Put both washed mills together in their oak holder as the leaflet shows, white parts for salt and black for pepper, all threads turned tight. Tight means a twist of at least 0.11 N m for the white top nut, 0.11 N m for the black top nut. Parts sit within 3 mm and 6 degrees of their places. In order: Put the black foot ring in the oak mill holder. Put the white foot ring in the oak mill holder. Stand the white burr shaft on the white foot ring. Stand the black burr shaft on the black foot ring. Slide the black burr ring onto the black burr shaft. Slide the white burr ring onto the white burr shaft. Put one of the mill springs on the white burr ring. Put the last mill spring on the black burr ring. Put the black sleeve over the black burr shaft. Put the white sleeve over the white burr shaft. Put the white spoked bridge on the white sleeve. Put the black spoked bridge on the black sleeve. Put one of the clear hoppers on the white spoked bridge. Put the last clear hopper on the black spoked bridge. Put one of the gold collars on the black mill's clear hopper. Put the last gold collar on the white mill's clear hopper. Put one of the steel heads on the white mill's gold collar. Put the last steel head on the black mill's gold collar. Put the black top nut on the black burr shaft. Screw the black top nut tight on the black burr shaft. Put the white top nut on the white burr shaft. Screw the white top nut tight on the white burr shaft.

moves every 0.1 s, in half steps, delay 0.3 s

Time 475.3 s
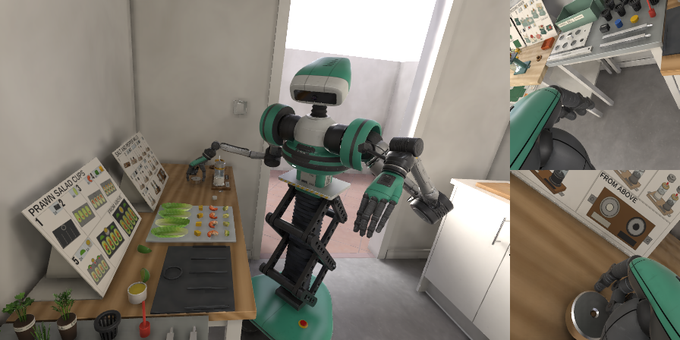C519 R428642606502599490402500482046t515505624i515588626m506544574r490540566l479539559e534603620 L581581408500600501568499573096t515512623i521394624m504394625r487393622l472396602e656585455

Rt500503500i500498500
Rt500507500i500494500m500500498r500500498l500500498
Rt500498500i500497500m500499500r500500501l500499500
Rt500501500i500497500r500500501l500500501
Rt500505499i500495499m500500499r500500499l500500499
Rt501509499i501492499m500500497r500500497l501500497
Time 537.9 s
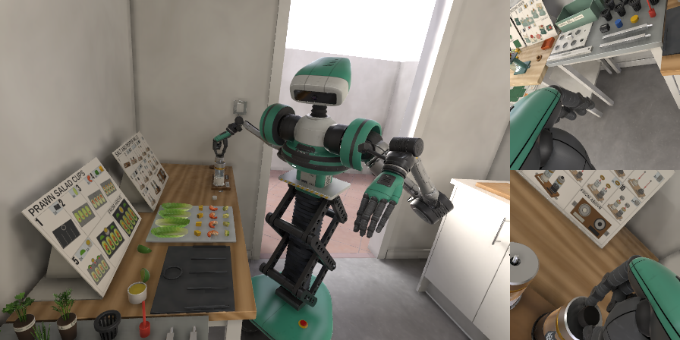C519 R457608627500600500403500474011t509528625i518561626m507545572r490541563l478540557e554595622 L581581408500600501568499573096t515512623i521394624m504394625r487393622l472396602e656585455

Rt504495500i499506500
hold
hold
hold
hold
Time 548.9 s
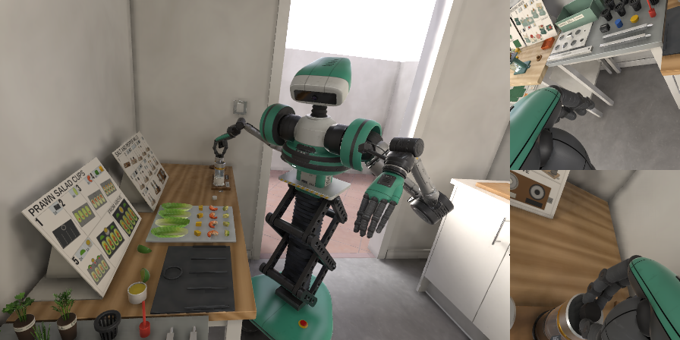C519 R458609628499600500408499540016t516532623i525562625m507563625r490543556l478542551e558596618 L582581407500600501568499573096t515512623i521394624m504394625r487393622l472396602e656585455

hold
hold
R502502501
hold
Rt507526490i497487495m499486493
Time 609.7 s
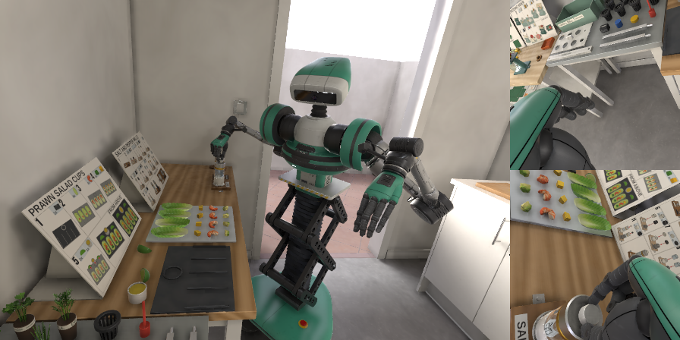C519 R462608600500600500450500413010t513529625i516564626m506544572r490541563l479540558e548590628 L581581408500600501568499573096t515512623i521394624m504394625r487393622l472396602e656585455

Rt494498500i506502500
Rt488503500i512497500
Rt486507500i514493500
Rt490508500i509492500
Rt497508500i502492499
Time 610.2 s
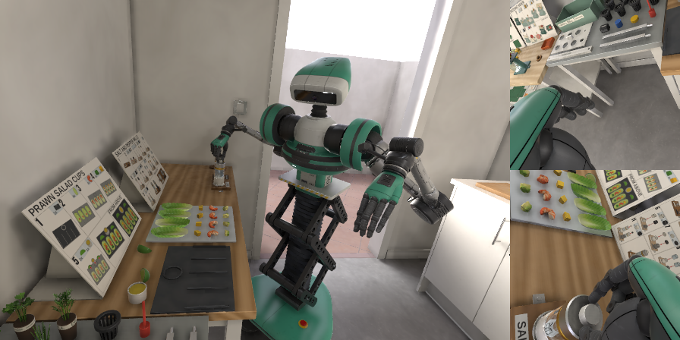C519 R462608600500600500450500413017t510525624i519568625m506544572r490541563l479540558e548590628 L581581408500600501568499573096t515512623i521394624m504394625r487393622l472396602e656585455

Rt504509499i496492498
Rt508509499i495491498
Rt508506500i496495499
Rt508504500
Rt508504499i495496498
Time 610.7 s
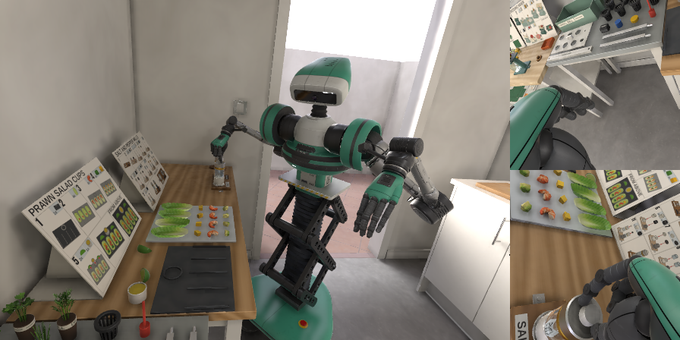C519 R462608600500600500450500413001t500535624i528557625m506544572r490541563l479540558e548590628 L581581408500600501568499573096t515512623i521394624m504394625r487393622l472396602e656585455

Rt509504499i495496498
Rt510504499i494497498
Rt512505499i494496498
Rt512506498i494495498
Rt512507498i495494498
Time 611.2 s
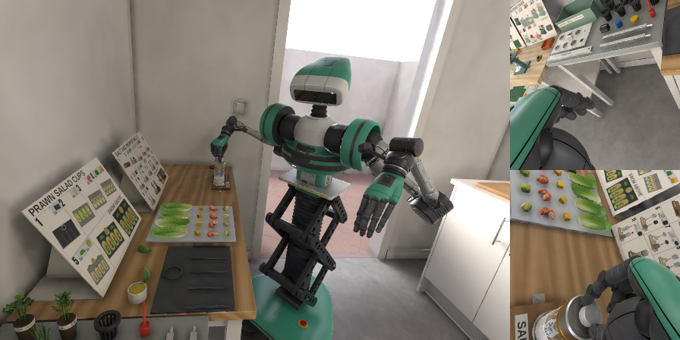C519 R462608600500600500450500413005t503532624i524560625m506544572r490541563l479540558e548590628 L581581408500600501568499573096t515512623i521394624m504394625r487393622l472396602e656585455

hold
Rt506507498i498494498
Rt505501499i499499499
Rt504496500i499505500
Rt504495500i499505500
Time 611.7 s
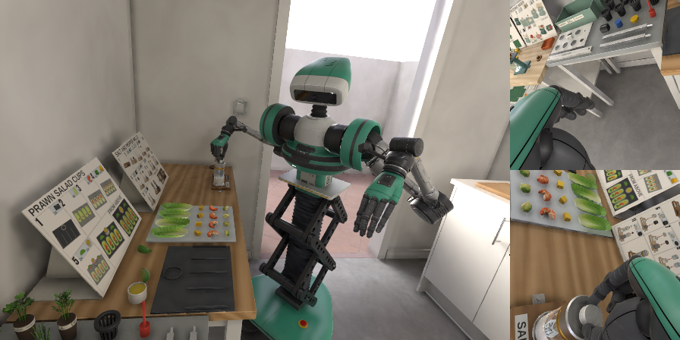C519 R462608600500600500451500413010t511529624i516563625m506544572r490541563l479540558e548590628 L581581408500600501568499573096t515512623i521394624m504394625r487393622l472396602e656585455

hold
hold
hold
hold
R500500500m500500501
Rt500500501r500500502l500499501
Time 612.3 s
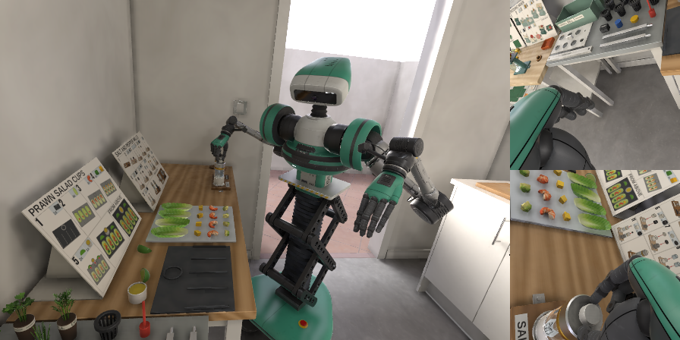C519 R462608600500600500450500413018t515524624i515569625m506544573r490541563l479540558e548590628 L581581408500600501568499573096t515512623i521394624m504394625r487393622l472396602e656585455

Rm500500502l500499502
Ri500501500l500499501
Rt500496501i500507501m500499505l501499501
Rt500484502i501513502m499502522
Rt500476501i504521502m497524543r500499500
Rt501474499i505525499m499553545r500499501
Rt501482498i506520498m500557528
Rt500486497i505512498m501542510
Ri504507498m502518500
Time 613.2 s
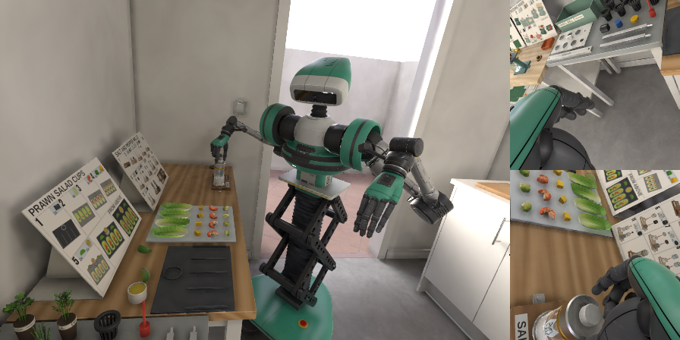C519 R462608600500600500450500413051t515505627i517587628m504554609r490541565l479539560e548590628 L581581408500600501568499573096t515512623i521394624m504394625r487393622l472396602e656585455

Ri502504499m501506499
hold
R500500500500496500500t500509501i500496500m500495499
R500500500500488500500t500515502i500489501m500489500
R500498500500480500500t500515501i500486501m500488500
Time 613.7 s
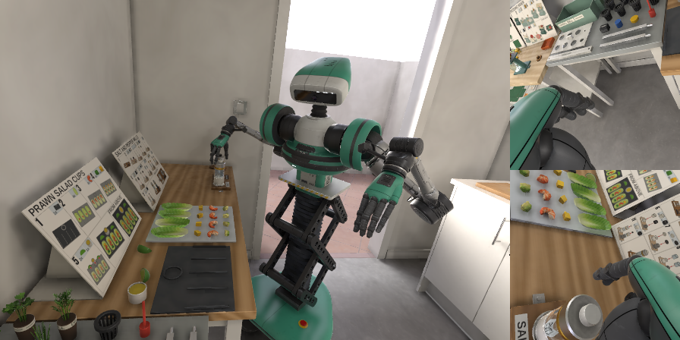C519 R462608600500600500450500413096t515488623i524605625m506606625r490540566l479539560e548590628 L581581408500600501568499573096t515512623i521394624m504394625r487393622l472396602e656585455

R499498502500472500500t500512500i500488500m500487500
R499500502500466500500t500510500i500489500m500488500
R499500502500462500500t500512500i500489500m500488500
R500500500500462500500t500513500i500489500m500488500
R498500499500462500500t500510500i500489500m500488500
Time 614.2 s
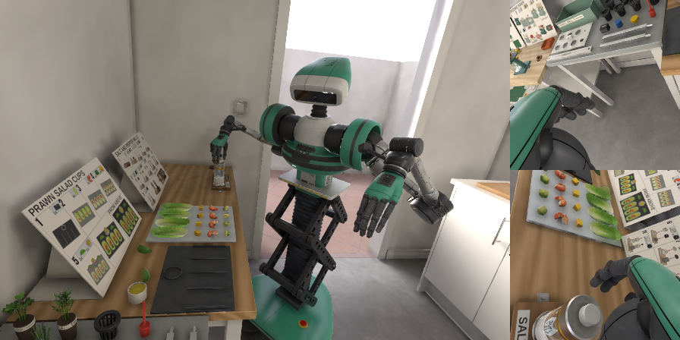C519 R462608601500600500469500405066t515507625i524587626m506588625r490540566l479539560e543589631 L581581408500600501568499573096t515512623i521394624m504394625r487393622l472396602e656585455

R497500500500462500500t500499500i500499500m500499500
R499498502500462500500t500504499i500497499m500497499r500500498l500501498
R500498500500462500500t500502500i500496500m500496500r500499500l500501500
R500500500500462500500t500504500i500495500m500495500r500500501
R499500502500462500500t500499500i500500501m500499500r500500501l500500501
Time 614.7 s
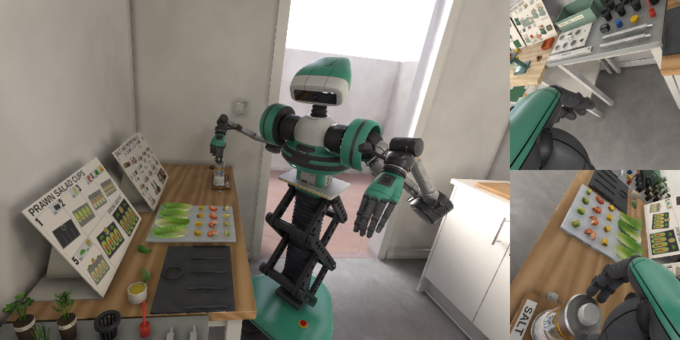C519 R461608601500600500504500400045t515517625i524576626m506577625r490540566l479539559e534586634 L581581408500600501568499573096t515512623i521394624m504394625r487393622l472396602e656585455

R499500502500462500500t500505499i500498499m500499499r500501499l500500499
R500500500500464500500t500501500i500499500m500499500r500500499l500499500
R500498500500464500500t500503499i500497499e473482510
R500498500500468500500t500505499i500496500m500497500r500500498l500500498
R500500500501474498500t500499500i500501500m500499500r500500501l501500500
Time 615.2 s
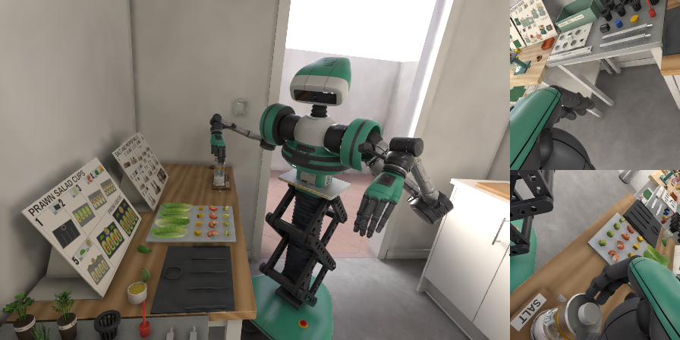C519 R461608601500600499539499408034t515523624i524571625m506572624r490540565l479539559e526584636 L581581408500600501568499573096t515512623i521394624m504394625r487393622l472396602e656585455

R497500500500484500500t500498501i500502500r500500501l500500501
hold
hold
hold
Rt500505500i500496500m500496500
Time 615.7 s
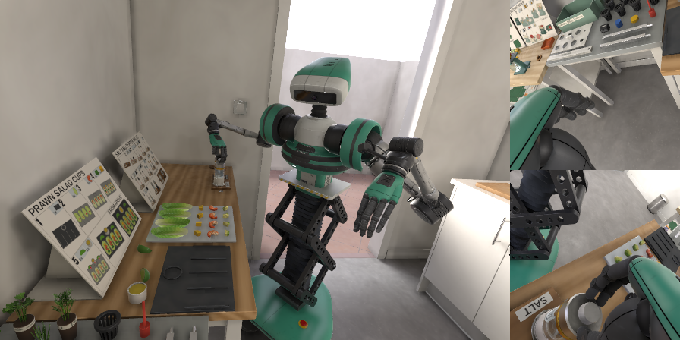C519 R461608601500600499556499417034t515522624i524571625m506571625r490540566l478539560e521581637 L581581408500600501568499573096t515512623i521394624m504394625r487393622l472396602e656585455

Rt500511500i500490500m500490500
Rt500512500i500489500m500489500
R502498501t500503499i500499500m500499500
Rt501511496i499497498m500497497r500500498l501501498
Rt503523490i498491496m500491494r500500497
Rt504530487i498486495m500486493l501500497
Ri498486495r500500497l501500497
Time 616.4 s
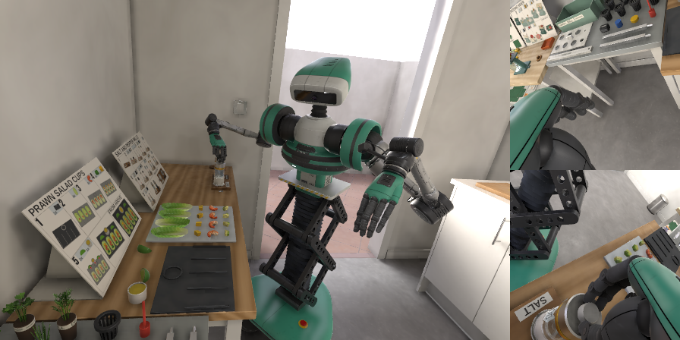C519 R461608601500600499556499417021t515530625i524565625m506564625r490540566l478539560e521581637 L581581408500600501568499573096t515512623i521394624m504394625r487393622l472396602e656585455

Ri498484495m499485494r500500497
Rr500500497l500500498
Rt504528488i497485495r500500497l500500498
R500498500l500500498
Rr500501497l500501498
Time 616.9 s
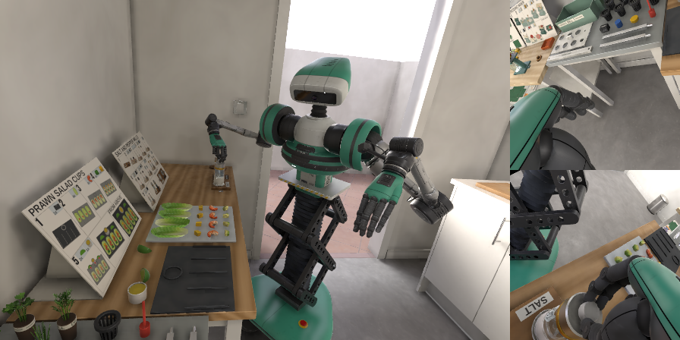C519 R461608601500600499556499417016t515533623i525564625m506564624r490540561l479540556e521581637 L581581408500600501568499573096t515512623i521394624m504394625r487393622l472396602e656585455

R500500500502504501500
R500502500502516501500
R502504501500530500500r499501499l500501498
R502506501500544500500
R502506501500554500500
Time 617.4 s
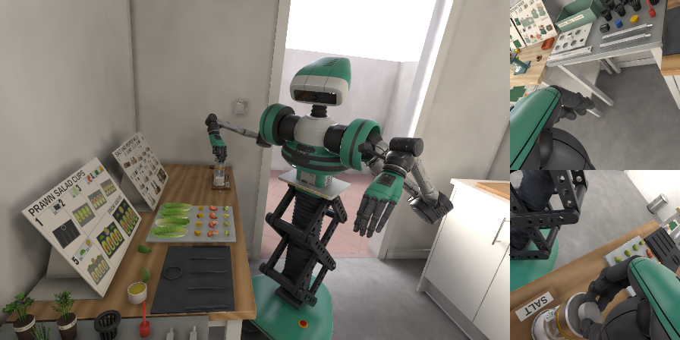C519 R461608601500600500554500416016t515533623i524564625m505563624r490541558l479540553e522582637 L581581408500600501568499573096t515512623i521394624m504394625r487393622l472396602e656585455

R502506501500558500500r500501499l500501499
R502506501498558499500
R502506501498558499500
R502506501501558498500
R502506501501558498500
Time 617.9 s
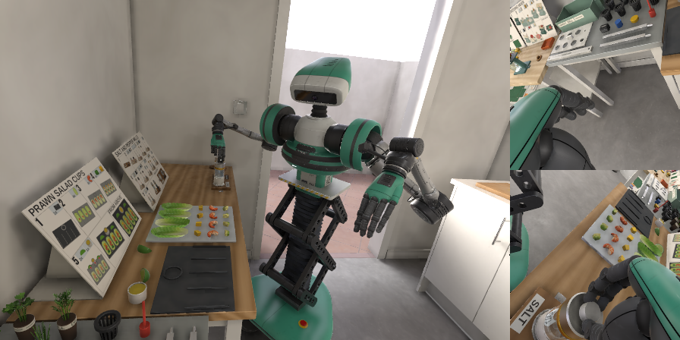C519 R461608601499600500518500402016t513533623i524563625m505563624r490542557l478541551e531585635 L582581408500600501568499573096t515512623i521394624m504394625r487393622l472396602e656585455

R502506501500558500500t509528488r500501500
R502506501500558500500
R502506501500550500500
R502506501500536500500
R502506501501526498500t511528488i497485495m500485493
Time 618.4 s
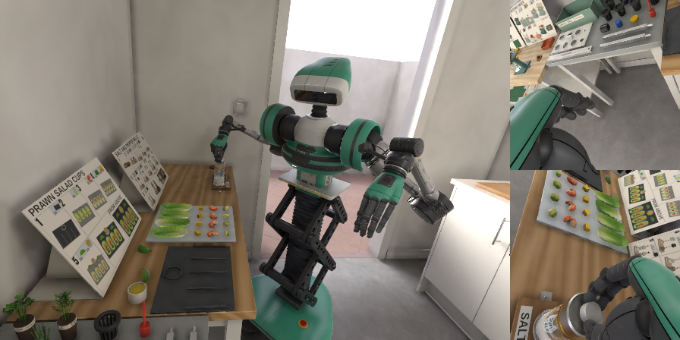C519 R462608601500600499462499408016t511533623i524563624m505564624r490543556l478542551e546591628 L582581408500600501568499573096t515512623i521394624m504394625r487393622l472396602e656585455

R500506500501520498500
R500506500500520500500
R502506501500520500500
R502506501501518498500
R502508501501514498500
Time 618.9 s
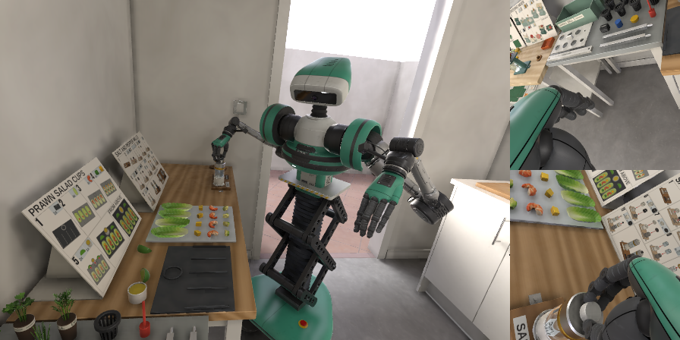C519 R462608601499600500438499422016t513533623i524563625m504564624r490543556l478542551e552592625 L582581408500600501568499573096t515512623i521394624m504394625r487393622l472396602e656585455

R502508501500512497500
R502506501500510497500
R502506501501510498500
R502508501500510500500
R502508501500510500500
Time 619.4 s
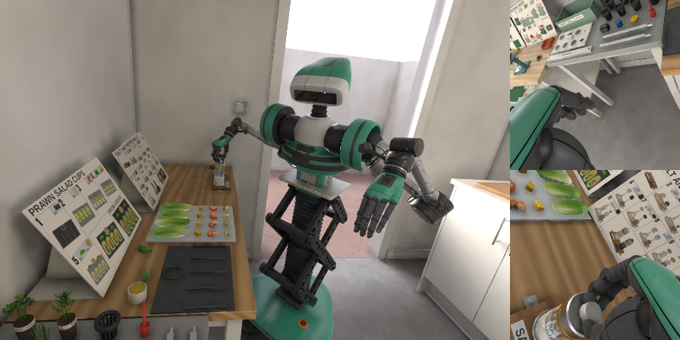C519 R462608601500600499428499431016t513533623i524563625m504564624r490543556l478542551e554593623 L582581408500600501568499573096t515512623i521394624m504394625r487393622l472396602e656585455

hold
R500506503
hold
hold
R500502503t503516494i498492497m501491497
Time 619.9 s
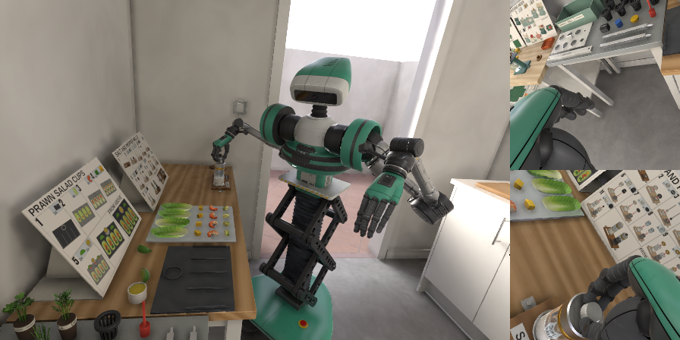C519 R462609601499600499424499435015t517533623i524562624m504564624r490543556l478542551e556593622 L582581408500600501568499573096t515512623i521394624m504394625r487393622l472396602e656585455

R500504503t500501500i500499500m500499500
R500504503t500499500i500501500m500501500
R500502503t500499500i500501500m500501500
Rt500499500i500502500m500502500
R500502503501494498500t500498500i500502500m500502500
R500502503501460498500t500491500i499506500m500507500r500499502l500499501
R499500502500422500500t499492500i499507500m501507500r500499504l501498505
R496500502500404500500i499506500l500498504
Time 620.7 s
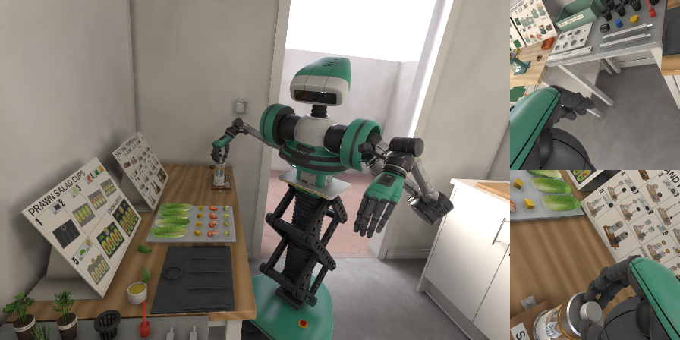C519 R462609601500600500425500434021t516531624i525566625m504567625r490543556l478542551e555593623 L581581408500600501568499573096t515512623i521394624m504394625r487393622l472396602e656585455

R494500501500402500500t499498501i500501501m502500501r500498506l501498506
R496500499500402500500m501498501r500499505
R497500498500402500500r500499505l501499504
R498500499502402501500i500499500r500500502
R497500500502408501500i500499500r500500502e428448529
